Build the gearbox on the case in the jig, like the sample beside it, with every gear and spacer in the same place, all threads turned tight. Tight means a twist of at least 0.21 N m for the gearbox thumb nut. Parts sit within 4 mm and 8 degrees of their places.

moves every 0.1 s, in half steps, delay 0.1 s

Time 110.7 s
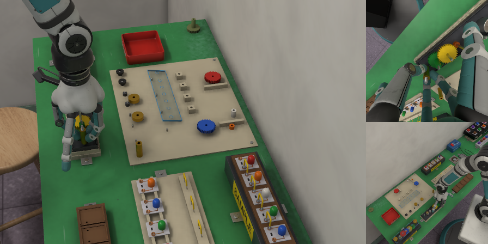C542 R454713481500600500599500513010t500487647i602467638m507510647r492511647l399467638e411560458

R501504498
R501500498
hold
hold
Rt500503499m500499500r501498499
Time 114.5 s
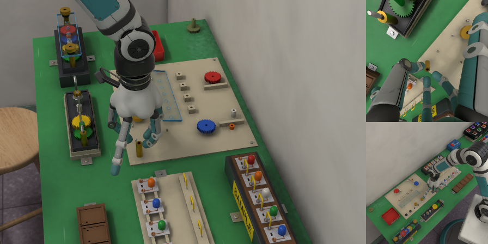C542 R484714478500600500600500498025t500480646i613464629m512516647r488516646l387463629e428569459

R498524499
R498516496
R500508497
R498504499
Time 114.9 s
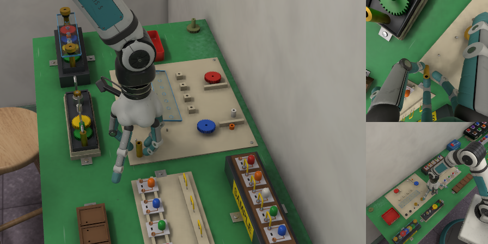C542 R484718478500600500600500498025t500480646i613464629m512516647r488516646l387463629e431571460

hold
hold
hold
Rt500503500m498497500r502498500
Rt500505500m497496500r503496500
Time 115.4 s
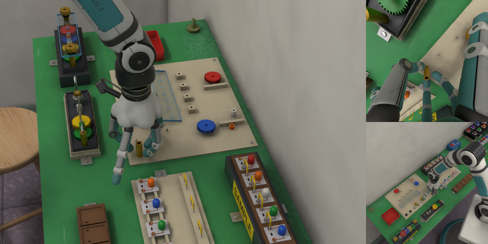C542 R484719478500600500600500498025t500480646i613464629m512516647r488516646l387463629e431571460

Rm497495500
Rt500505500m496495499r503496500
Rt500505500m496495499r503496500
Rt500505500m497496500r503496500
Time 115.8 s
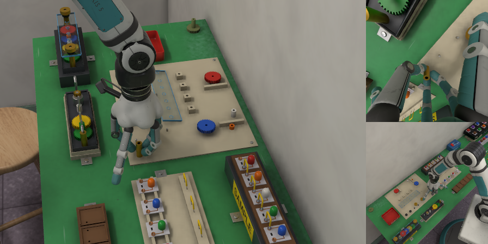C542 R484719478500600500600500498013t500486647i613464629m508511647r491512647l387463629e431571460

Rt500501499m500499499r501499499
Rt500503498i499500501m498498498r502497498l502501502
R498494499i497501503l505502504
R498488499t500505498i496501504m497497498l506502505
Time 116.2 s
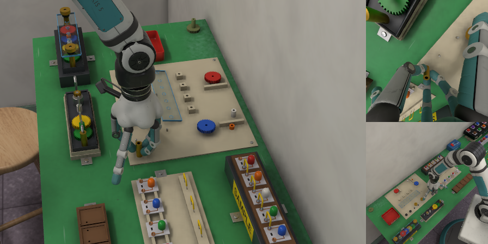C542 R484719478500600500600500498011t500487647i612464630m508510647r492511647l388464630e431571460

R497474500i496501504l506502505
R493460505500498500500t500504498i497501503l505502504
R482450519500490500500
R467448538500480500500r503496498l503501502
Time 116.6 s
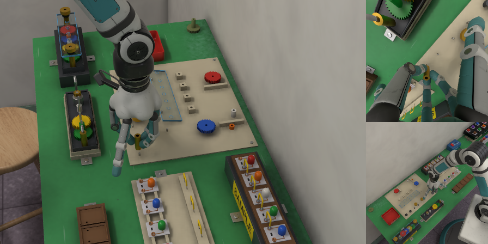C542 R483713479500600500600500499010t500487647i608465634m507510647r492511647l395466636e427568459

R453448555500472500500
R443450564500466500500
R439454572500464500500
R438458573502462501500
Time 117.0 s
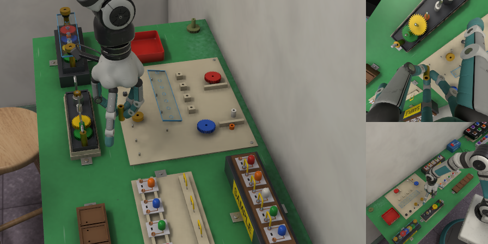C542 R470701494501600499597500525010t500487647i607465634m507510647r492511647l397467637e412561461

R438462573502462501500
R436466572502462501500
R438470571502464501500
R443474567502466501500
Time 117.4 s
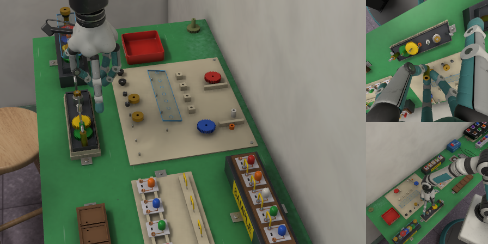C542 R459694508501600500588500548010t500487647i607465634m507510647r492511647l397467637e404559462

R449480559502468501500
R457486550502474501500
R467494538502480501500
R477502525500486500500
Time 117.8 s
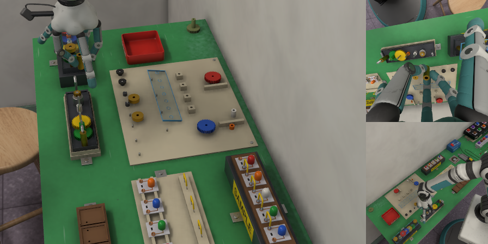C542 R448691521501600500575500566010t500487647i607465634m507510647r492511647l397467637e399558464

R486506514500492500500
R493508505502496501500
hold
R501502496
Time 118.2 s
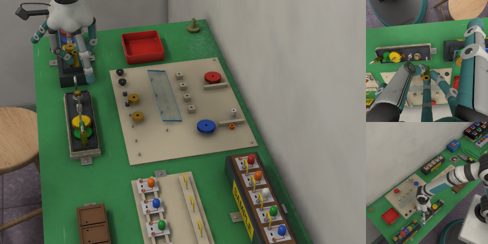C542 R445692524500600500571500570010t500487647i607465634m507510647r492511647l397467637e399559466

hold
hold
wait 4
R498502499
R496506499
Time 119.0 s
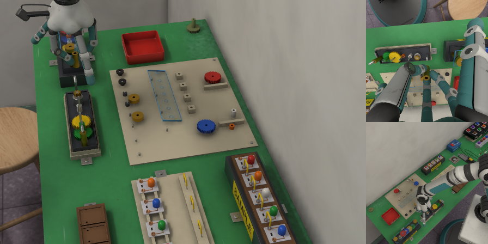C542 R446693524500600500571500570010t500487647i607465634m507510647r492511647l397467637e400559466

R491514498
R490520497
R493522497
R497520497i499500500m498498499l501500501
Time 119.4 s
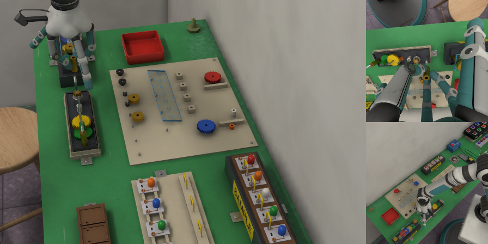C542 R444696524500600500571500570010t500487647i607465634m507510647r492511647l397467637e401560468

R497516497
R500512497i498501501
R500512497i496502503
R500512497
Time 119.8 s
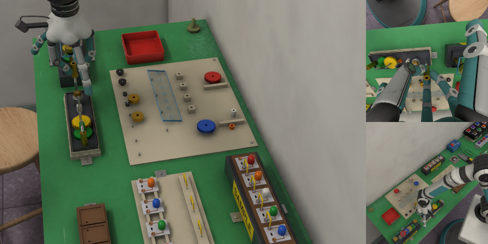C542 R444700524500600500571500570010t500487647i605466635m507510647r492511647l398467638e402561470

R500518497
R500524497
R498534499
R498538499
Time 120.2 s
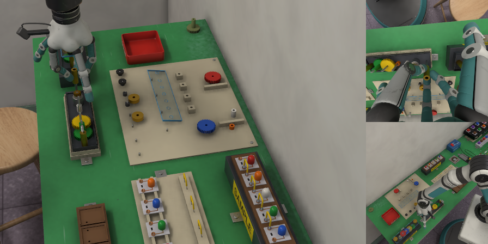C542 R444705524500600500571500570010t500487647i602467638m507510647r492511647l398467638e404562473

R500536497
R500528497
R500520497
R500512497
